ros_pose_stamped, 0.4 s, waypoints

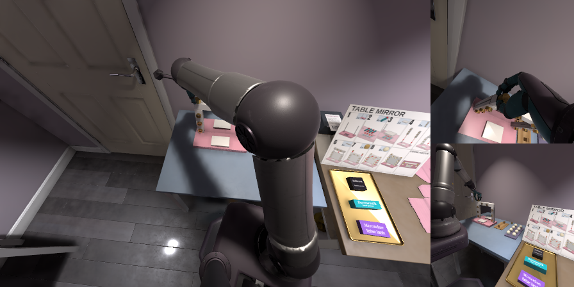R 465 456 259, -2 1 -100, 98 20 -2, 14, tips 16 37 122, 26 61 125, 6 71 125, -9 40 62, -21 40 56. Base. Camera 6 184 745, 49 19 -85, 36 -93 0
pose: {position: {x: 0.4651, y: 0.4557, z: 0.2593}, orientation: {x: -0.634, y: -0.774, z: 0.003, w: 0.010}}
gripper: {position: 0.0138}
thumb: {thumb_x: 0.0156, thumb_y: 0.0372, thumb_z: 0.1217}
index: {index_x: 0.0256, index_y: 0.0608, index_z: 0.1248}
middle: {middle_x: 0.0064, middle_y: 0.0712, middle_z: 0.1255}
ring: {ring_x: -0.0094, ring_y: 0.0405, ring_z: 0.0616}
little: {little_x: -0.0208, little_y: 0.0401, little_z: 0.0559}
base: {forward: 0.0000, left: 0.0000, turn_left: 0.000}

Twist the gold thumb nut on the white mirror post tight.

pose: {position: {x: 0.4634, y: 0.4519, z: 0.2582}, orientation: {x: -0.517, y: -0.856, z: 0.007, w: 0.011}}
gripper: {position: 0.0000}
thumb: {thumb_x: 0.0164, thumb_y: 0.0414, thumb_z: 0.1202}
index: {index_x: 0.0226, index_y: 0.0548, index_z: 0.1228}
middle: {middle_x: 0.0054, middle_y: 0.0572, middle_z: 0.1215}
ring: {ring_x: -0.0100, ring_y: 0.0413, ring_z: 0.0571}
little: {little_x: -0.0212, little_y: 0.0409, little_z: 0.0526}
base: {forward: 0.0001, left: -0.0003, turn_left: -0.001}
